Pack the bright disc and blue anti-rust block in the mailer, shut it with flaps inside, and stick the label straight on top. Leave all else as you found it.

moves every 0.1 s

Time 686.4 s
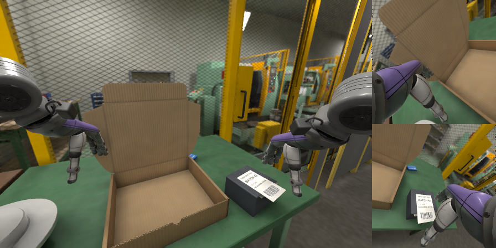C517 R560559324500600500503500600096t515488623i521606624m504606625r487607622e613546259 L438553330500600500497500400096t515512623i521394624m504394625r488393622e386543265 E501517

hold
R500498500 L500498500
R500491500e499495501 L500491500e503500504
R500483499e497490501 L500483499e506498507
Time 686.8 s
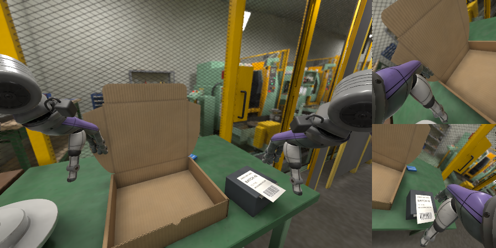C517 R560557324500600500503500600096t515488623i521606624m504606625r487607622e612546260 L438552330500600500497500400096t515512623i521394624m504394625r488393622e386544266 E501517

R500476499501500500500e497483501 L500476499501500500500e508493507
R500475500e497481501 L500475500e507489506
R500477500e497481501 L500477500e506487505
R500479500e498482500 L500479500e506486504
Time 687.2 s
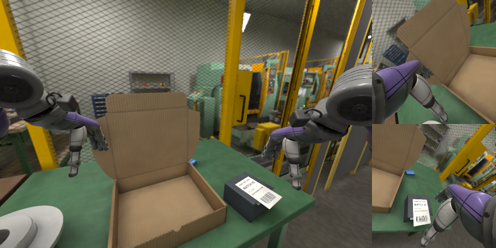C517 R560555326500600501503499600096t515488623i521606624m504606625r487607622e611547262 L438550332500600501497501400096t515512623i521394624m504394625r488393622e389548270 E501517

R500479500e498481499 L500479500e505485502
R500478500e498479499 L500478500e505483502
R500477500e498478499 L500477500e505482502
R500477500e499477498 L500478500e505482502
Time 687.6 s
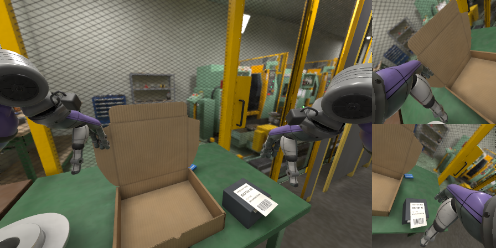C517 R561555328500600501503499600096t515488623i521606624m504606625r487607622e610548264 L438550334500600501497501400096t515512623i521394624m504394625r488393622e391550273 E501517

R500480500e499479498 L500480500e505484501
R500481500e499479498 L500481500e505485501
R500483501e499481497 L501483501e505486501
R500490501e500484496 L500490501499500500500e505491499
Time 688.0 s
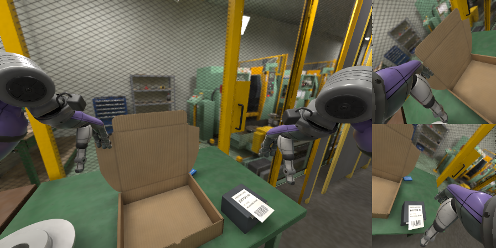C517 R561556331500600501503499600096t515488623i521606624m504606625r487607622e610548265 L439551336500600501497501400096t515512623i521394624m504394625r488393622e394553276 E501517

R500498501499500500500 L500498501e504498500
hold
hold
hold
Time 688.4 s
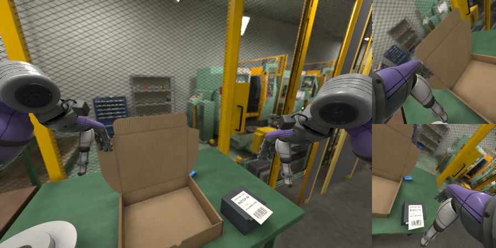C517 R561559331500600500503500600096t515488623i521606624m504606625r487607622e610548265 L439553337500600500497500400096t515512623i521394624m504394625r488393622e394555276 E501517

hold
E500504
E499523
E498551
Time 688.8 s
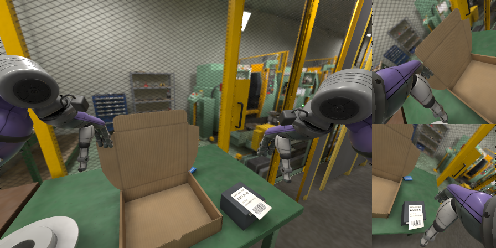C520 R560558331500600500503500600096t515488623i521606624m504606625r487607622e610547265 L438552337500600500497500400096t515512623i521394624m504394625r488393622e394553276 E501519

E498576
E498582
E498565
hold
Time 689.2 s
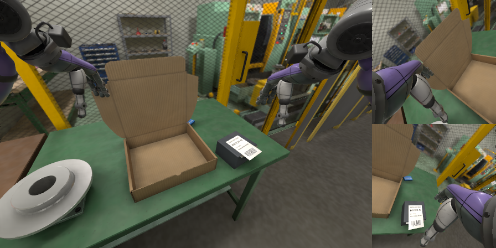C537 R559551333500600500502500600096t515488623i521606624m504606625r487607622e610540267 L437545337500600500498500400096t515512623i521394624m504394625r488393622e394546276 E500537

hold
hold
hold
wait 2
R500500500500500501500
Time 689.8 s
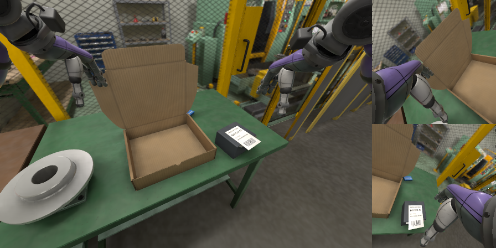C539 R559550333500600500502500600096t515488623i521606624m504606625r487607622e609540268 L437544337500600500498500400096t515512623i521394624m504394625r488393622e394546276 E500539

R501502500499502504500t500506501i500494501m500494500r500494500
R502504501498505509500t500511501i500489501m500488500r500488500
R504508502497509517500t500511501i500488501m500488500r500488500
R505512503495512524500t500511500i500489500m500488500r500489500
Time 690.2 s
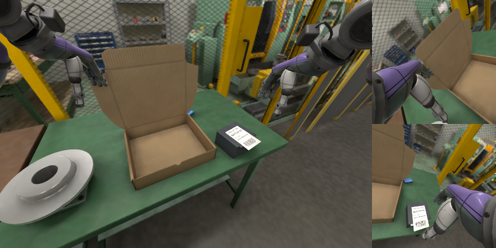C539 R560552333483598497510504599080t515499624i521593626m504594625r488594622e611541265 L437544337500600500498500400096t515512623i521394624m504394625r488393622e394546276 E500539

R508514502493517532500t500512501i500494501m500497500r500495500
R509513501491520535500t500501500i500500499m500499500r500499500
R510510500490521536500t500505500i500499500m500498500r500498500
R509507498490522536500t501519499i500489500m500493500
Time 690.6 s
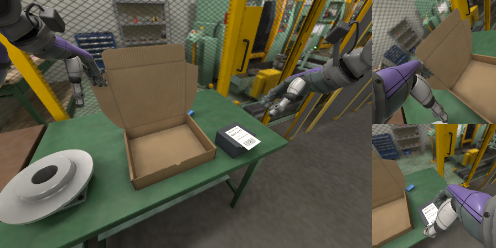C539 R561556334437578498530526592068t515507625i521589626m504590625r488590622e617546254 L437544337500600500498500400096t515512623i521394624m504394625r487393622e394546276 E500539

R510504497489523537500t500499500i500498500m500498500
R510501495488523536500t500494500
R511498494486522535500m500502500
R510497493485522535500
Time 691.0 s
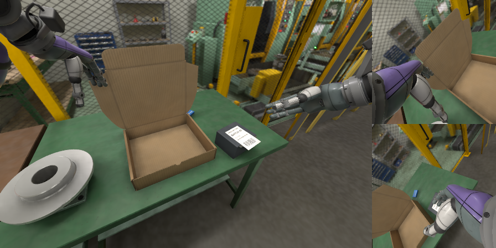C539 R564555332408538514535559573067t515506625i521588625m504589625r488589622e622545240 L437544337500600500498500400096t515512623i521394624m504394625r488393622e394546276 E500539

R510495493484522535500i500501500
R509495493483522534500
R509494493482521534500
R507494493482520534500
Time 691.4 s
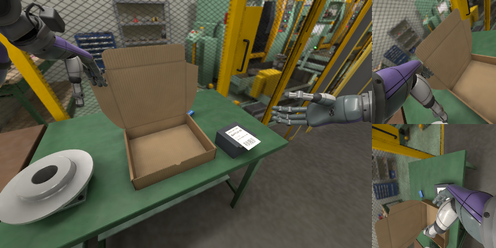C539 R568550330410493542514589544068t515505625i521588625m504589625r488589622e625532225 L437544337500600500498500400096t515512623i521394624m504394625r488393622e394546276 E500539

R507495494481519533500
R506496494480519534500
R505497494479519534500e499485484
R505498495479518534500e499491487
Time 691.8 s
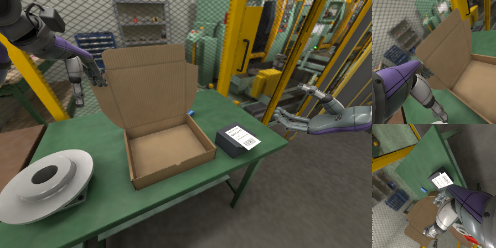C539 R571548329431472567481596521068t515505625i521588625m504589625r488589622e624525220 L437544337500600500498500400096t515512623i521394624m504394625r488393622e394546276 E500539

R505499497478518534500e499494489
R505501498478517533500
R505503499478518533500
R507504500478519533500
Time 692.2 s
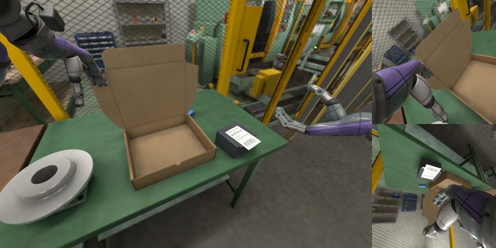C539 R575549329467471590440580504068t515505625i521588625m504589625r488589622e624523216 L437544337500600500498500400096t515512623i521394624m504394625r488393622e394545276 E500539

R508507501478518532500
R509508503478519532500 L500500500
R512511504478520532500
R514513505478521531500
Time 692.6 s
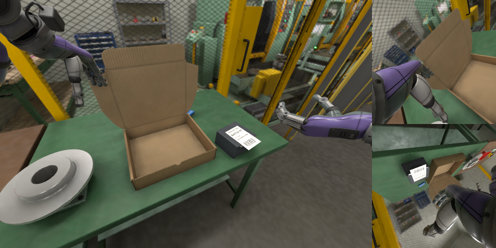C539 R581554331503493600411545506068t515505625i521588625m504589625r488589622e624523214 L437544337500600500498500400096t515512623i521394624m504394625r488393622e394545276 E500539

R516514505478522531500
R518516505478523530500
R521516505478523528500
R523517504477524528500
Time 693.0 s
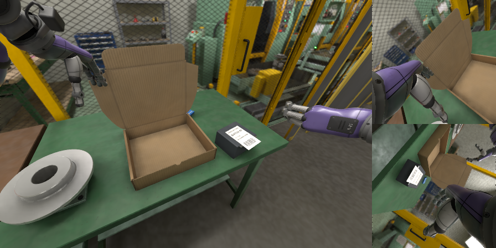C539 R590562332530531590405510528068t515505625i521588625m504589625r488589622e624523216 L437544337500600500498500400096t515512623i521394624m504394625r488393622e394545276 E500539

R522517503478525528500
R523516502478525528500
R522515501477524527500e500499510
R521513499476524527500e501505509
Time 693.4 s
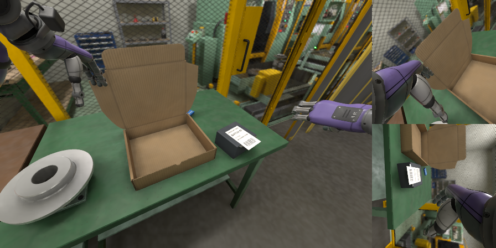C539 R599570332537570561422488561068t515505625i521588625m504589625r488589622e624521219 L437544337500600500498500400096t515512623i521394624m504394625r488393622e394546276 E500539

R518510497475524528500
R515506495476522529500
R512500492475520530500
R509496491476518530500
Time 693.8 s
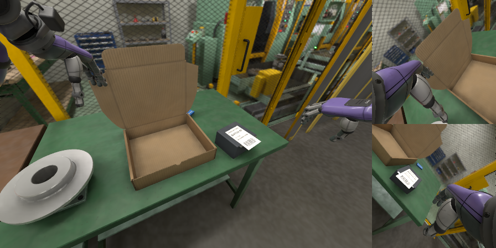C539 R604573327514596523450487586068t515505625i521588625m504589625r488589622e624527223 L437544337500600500498500400096t515512623i521394624m504394625r488393622e394545276 E500539

R505492490477515528500
R503492491481512525500
R501493493486508519500
R501495495491505511500
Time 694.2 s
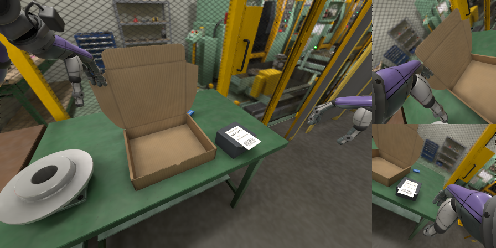C539 R604570323483599500467495594068t515505625i521588625m504589625r488589622e624536228 L437544337500600500498500400096t515512623i521394624m504394625r488393622e394545276 E500539

R500497497495503505500
hold
hold
hold
B500499503
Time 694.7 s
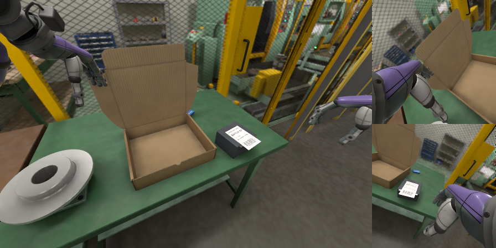C539 R604569323481598497469496595068t515505625i521588625m504589625r488589622e624538229 L437544337500600500498500400096t515512623i521394624m504394625r488393622e394545276 E500539

B501495510
B503489522
B506483534
B508477546
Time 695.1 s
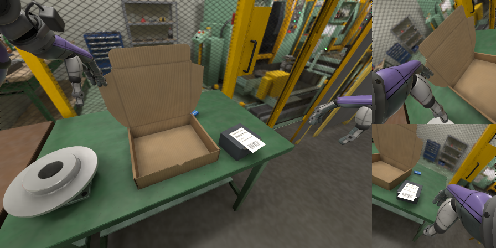C539 R604569323481598498469496595068t515505625i521588625m504589625r488589622e625538230 L437544337500600500498500400096t515512623i521394624m504394625r487393622e394545276 E500539

B509473554
B510469563
B511467568
B512464573
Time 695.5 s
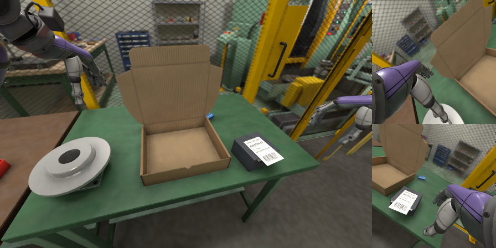C539 R604569323481598497469496595068t515505625i521588625m504589625r488589622e624538230 L437544337500600500498500400096t515512623i521394624m504394625r488393622e394545276 E500539

B513463576
B513463577
B513463576
B512465572
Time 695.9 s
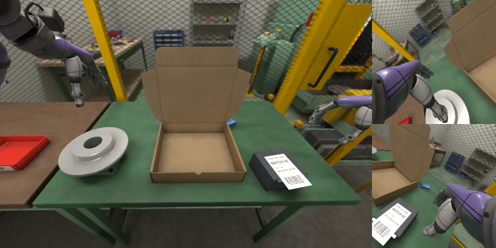C539 R604569323481598497469497595068t515505625i521588625m504589625r488589622e624538230 L437544337500600500498500400096t515512623i521394624m504394625r487393622e394545276 E500539

B511468565
B509472558
B508476549
B506481540
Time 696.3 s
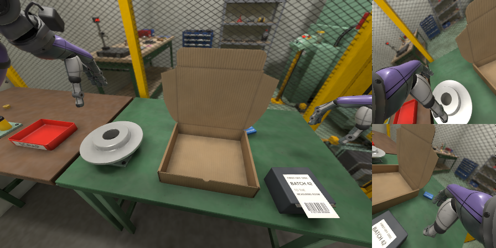C539 R604569323481598497469497595068t515505625i521588625m504589625r488589622e624538230 L437544337500600500498500400096t515512623i521394624m504394625r487393622e394545276 E500539

B504487527
B502492516
hold
hold
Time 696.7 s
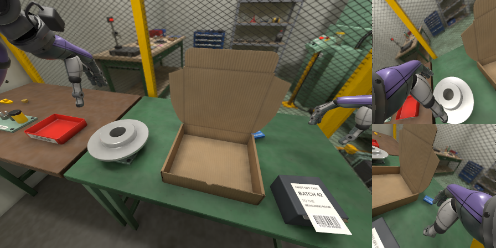C539 R604569323481598497469496595068t515505625i521588625m504589625r488589622e624538229 L437544337500600500498500400096t515512623i521394624m504394625r488393622e394545276 E500539

hold
hold
hold
R500503504
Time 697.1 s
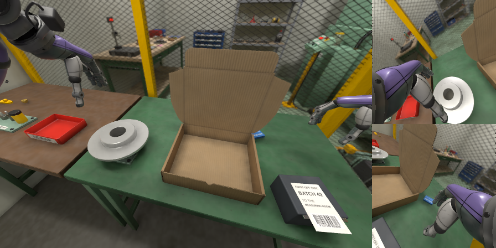C539 R604569323481598498469496595068t515505625i521588625m504589625r488589622e624538229 L437544337500600500498500400096t515512623i521394624m504394625r488393622e394545276 E500539

R498506510
R496511520
R495516527
R493520535
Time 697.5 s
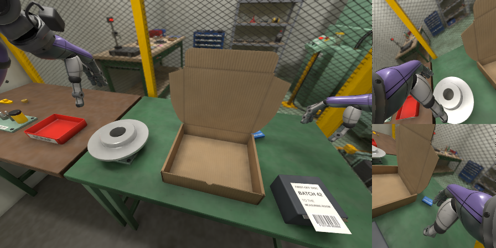C539 R603573330481598497469496595068t515505625i521588625m504589625r488589622e622548238 L437544337500600500498500400096t515512623i521394624m504394625r488393622e394545276 E500539

R492523540
R491524542
R491525542
R491525542500499500500
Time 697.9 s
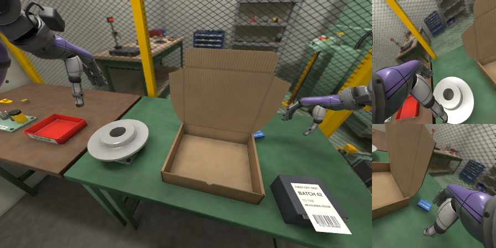C539 R600583346480598497469497595068t515505625i521588625m504589625r488589622e613557255 L437544337500600500498500400096t515512623i521394624m504394625r488393622e394545276 E500539

R492524540
R490524537
R489524532
R488523524
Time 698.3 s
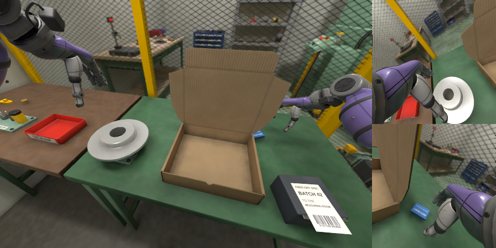C539 R596592361480598496468497595068t515505625i521588625m504589625r488589622e602559270 L437544337500600500498500400096t515512623i521394624m504394625r488393622e394545276 E500539

R486522517
R487520512
R488517508
R491512505
